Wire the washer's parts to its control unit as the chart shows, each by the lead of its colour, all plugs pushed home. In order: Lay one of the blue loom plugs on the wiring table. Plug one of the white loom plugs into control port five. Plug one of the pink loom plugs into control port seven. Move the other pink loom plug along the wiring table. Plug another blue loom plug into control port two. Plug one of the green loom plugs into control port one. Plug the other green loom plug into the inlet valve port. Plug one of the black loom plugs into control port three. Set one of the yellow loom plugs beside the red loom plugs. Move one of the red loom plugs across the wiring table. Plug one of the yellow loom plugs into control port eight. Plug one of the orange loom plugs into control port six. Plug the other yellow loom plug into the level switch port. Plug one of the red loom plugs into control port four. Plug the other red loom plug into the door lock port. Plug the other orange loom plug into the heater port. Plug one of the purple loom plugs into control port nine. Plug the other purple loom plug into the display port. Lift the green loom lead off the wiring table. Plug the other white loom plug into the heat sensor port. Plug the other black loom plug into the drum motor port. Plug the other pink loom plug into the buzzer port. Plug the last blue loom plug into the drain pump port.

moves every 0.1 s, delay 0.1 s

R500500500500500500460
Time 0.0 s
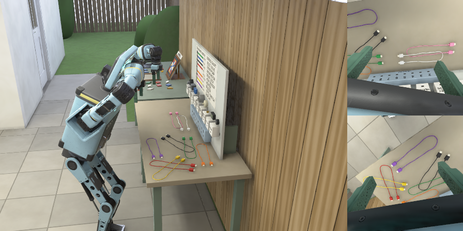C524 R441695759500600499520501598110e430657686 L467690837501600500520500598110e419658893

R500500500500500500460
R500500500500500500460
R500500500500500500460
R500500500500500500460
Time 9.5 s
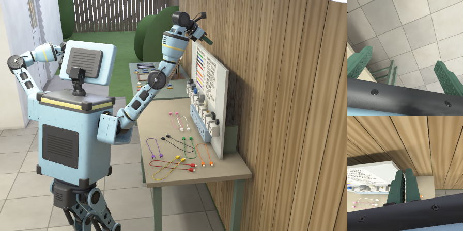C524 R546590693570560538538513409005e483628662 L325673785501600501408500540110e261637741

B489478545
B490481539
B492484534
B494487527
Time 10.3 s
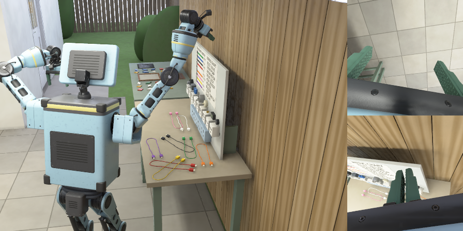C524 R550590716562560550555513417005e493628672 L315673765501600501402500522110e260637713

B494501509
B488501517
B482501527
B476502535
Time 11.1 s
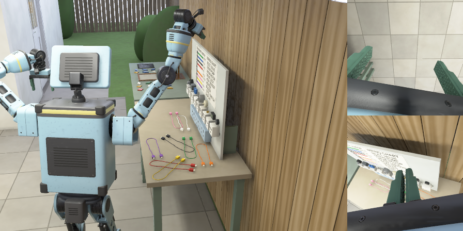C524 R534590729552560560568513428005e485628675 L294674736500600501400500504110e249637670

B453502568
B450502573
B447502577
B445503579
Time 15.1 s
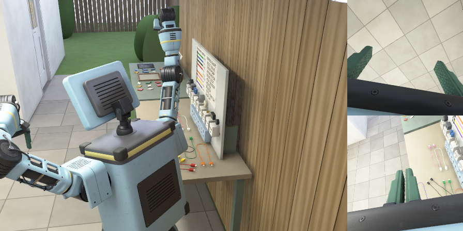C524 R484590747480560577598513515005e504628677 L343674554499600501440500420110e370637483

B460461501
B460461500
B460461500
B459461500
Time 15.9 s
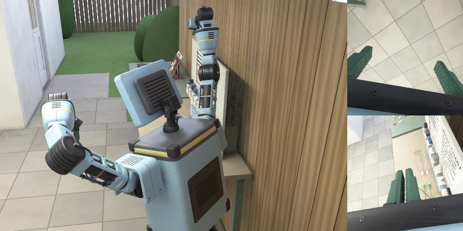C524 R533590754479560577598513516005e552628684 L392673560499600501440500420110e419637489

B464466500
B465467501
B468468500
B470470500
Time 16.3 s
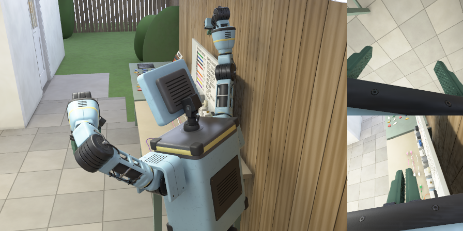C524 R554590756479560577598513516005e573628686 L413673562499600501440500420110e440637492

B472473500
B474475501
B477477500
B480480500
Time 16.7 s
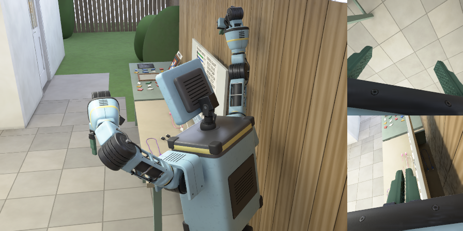C524 R571590759479560577598513516005e589628689 L430673565499600501440500420110e456637494

B482483500
B485486500
B488489500
B491492500
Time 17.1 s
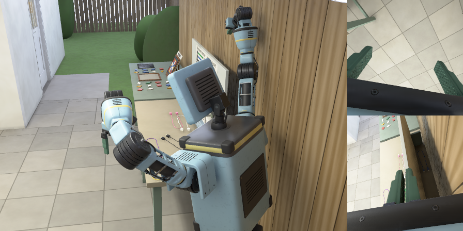C524 R581590760479560577598514516005e598628690 L440673566499600501440500420110e465637495

B495495500
B498498500
hold
hold
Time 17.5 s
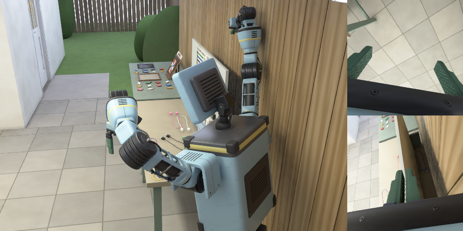C524 R584590761479560577598513516005e600628690 L442673566499600501440500420110e467637495

hold
hold
hold
hold
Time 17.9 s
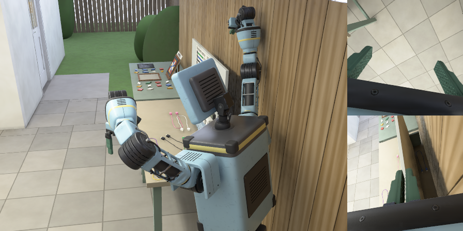C524 R583590760479560577598513516005e600628690 L442673566499600501440500420110e467637495

hold
hold
B504496500
B512488500
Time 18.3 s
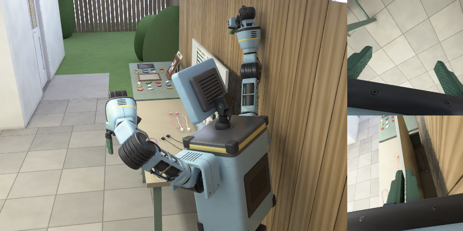C524 R583590760479560577598513516005e600628691 L442674566499600501440500420110e467637496

B521480500
B527474500
B530471500
B530471500
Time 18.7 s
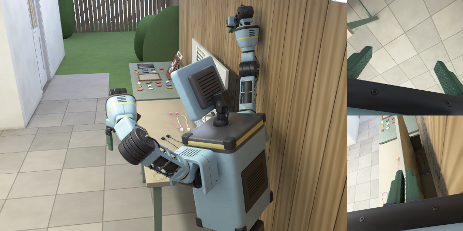C524 R581590774479560577598513516005e598629705 L440674579499600501440500420110e464637510

B525475499
B518482499
B510491500
hold
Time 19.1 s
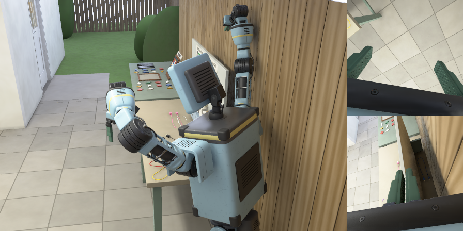C524 R579591789479561577598513516005e596628717 L438673594499600501440500420110e462637522

hold
hold
hold
hold
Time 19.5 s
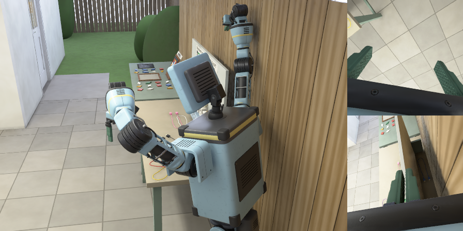C524 R579590786479560577598513516005e596628716 L438673592499600501440501420110e462637522

hold
hold
hold
hold
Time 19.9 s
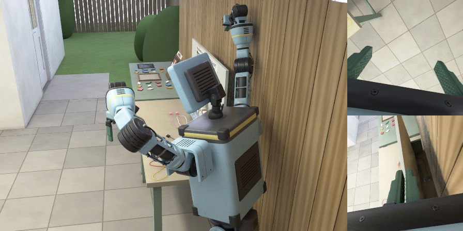C524 R579590787479560577598513516005e596628717 L438674593499600501440500420110e462637522

hold
R500506511501500499537
R501511521501500498500
R502517529502501497500
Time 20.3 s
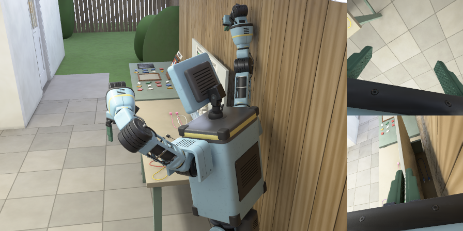C524 R579592790480560578598512516012e596630718 L438674593499600501440500420110e462637522

R502519533503501496500
R504522535503501496500
R504522534503500496500
R503523533503500495500
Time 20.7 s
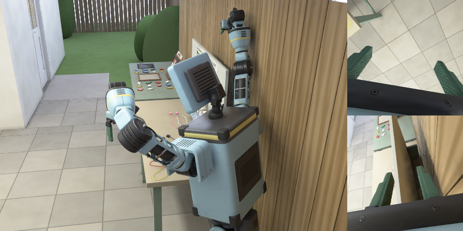C524 R581600804484558580599506515042e597637725 L438674593499600501440500420110e462637522

R502524532502500496500
R498526531501500497500
R494527529
R494528528
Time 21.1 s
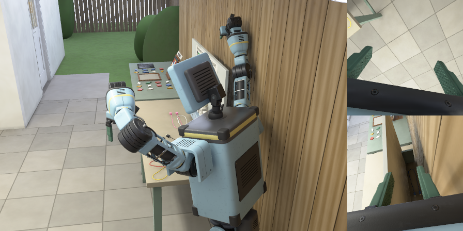C524 R580611818487557581599500515042e596643730 L438673593499600501440500420110e462637522

R495529527
R496530527500500499500
R496530526
R497531525
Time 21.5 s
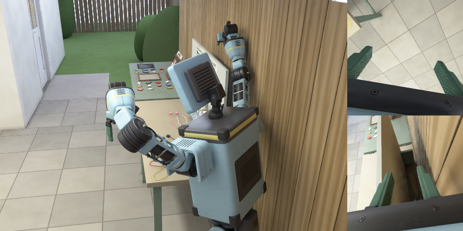C524 R578624830488557581599499515042e595650734 L438673593499600501440500420110e462637522

R497532524500499500500
R495533522
R495535521500499500500
R495535520499499500500
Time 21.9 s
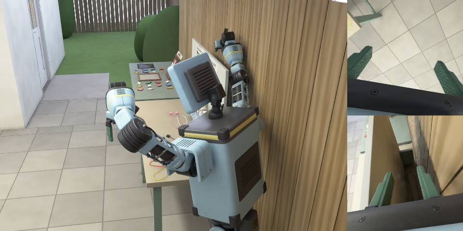C524 R577638840488558581599499516042e595657738 L438673593499600501440500420110e462637522

R497536519
R497535518
R499536518499500501500
R500537516
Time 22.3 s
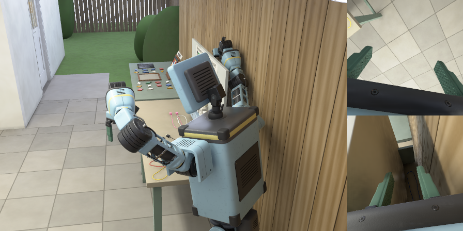C524 R575654849487558580599499516042e595664741 L438674593499600501440500420110e462637522

R500537515
R498538514499500500500
R496539512
R495539510499499500500
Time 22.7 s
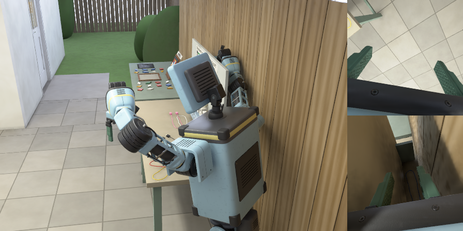C524 R575671855487560579599500516042e595672743 L438673593499600501440500420110e462637522

R496540510499499499500
R499540509498500499500
R500540508
R501539507499500500500
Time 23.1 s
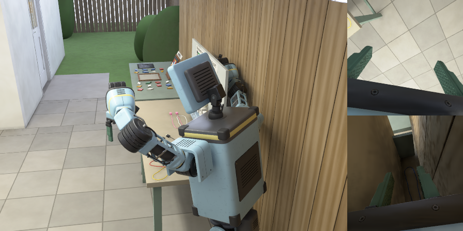C524 R574688859487561578599500516042e595679745 L438674593499600501440500420110e462637522

R502540506499500500500
R502541504498500500500
R500541503498500499500
R498540502498500499500
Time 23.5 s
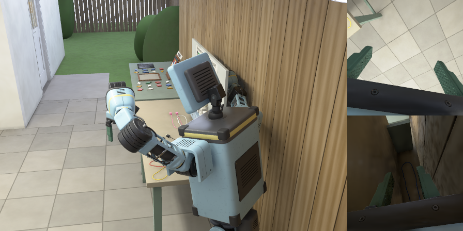C524 R574706862488563577599500516042e596687745 L438673593499600501440500420110e462637522

R497540500498500499500
R498541499498500499500
R500542498498500500500
R501541497497500500500
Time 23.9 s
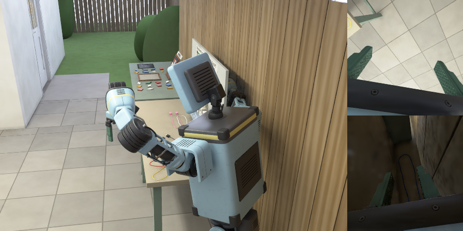C524 R574723862489565575599499516042e596694745 L438674593499600501440500420110e462637522

R502541496497500499500
R503541495498500499500
R504540494498500499500
R504540494497500499500
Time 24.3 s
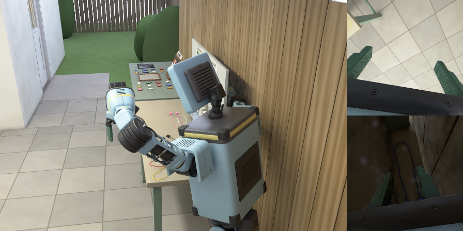C524 R575741860490568573599498516042e597701745 L438674593499600501440500420110e462637522

R501540493497501500500
R501541492498501500500
R502540491498501500500
R503539490498501500500
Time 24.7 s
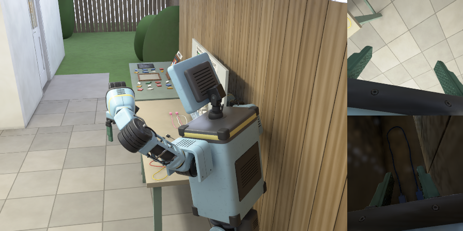C524 R576759857491571570599498515042e596708744 L438674593499600501440500420110e462637522

R504536490498501499500
R504529492498501499500
R503521494
R502511496
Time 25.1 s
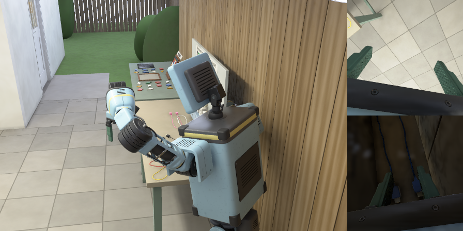C524 R577773853492573568599498513042e596713743 L438674593499600501440500420110e462637522

R500503499499500500500
hold
hold
R504505497501502500500
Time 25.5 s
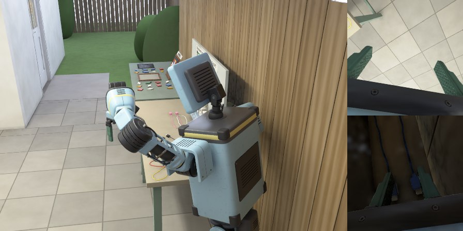C524 R577775853492573568599498513042e595713743 L438673593499600501440500420110e462637522

R509511495502503500500
R509515496502503499500
R507515497
R502514498501501500500
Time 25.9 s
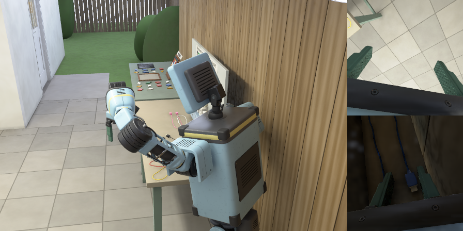C524 R580780851496572570600497509042e598715742 L438673593499600501440500420110e462637522

R502512499
R500507500
R500502500
hold
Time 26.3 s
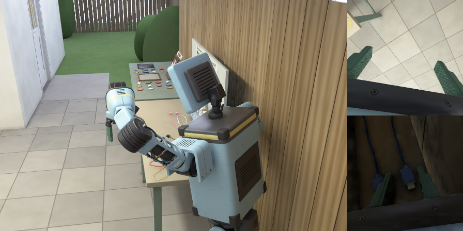C524 R581784851496571570600497508042e596717741 L438674593499600501440500420110e462637522

R500500500
hold
R500500500500500500460
R500500500500500500460
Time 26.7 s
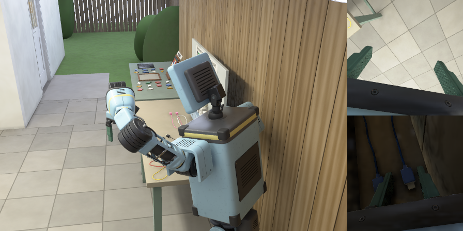C524 R581784851496571570600497508039e596717741 L438674593499600501440500420110e462637522

R500500500500500500468
hold
hold
hold
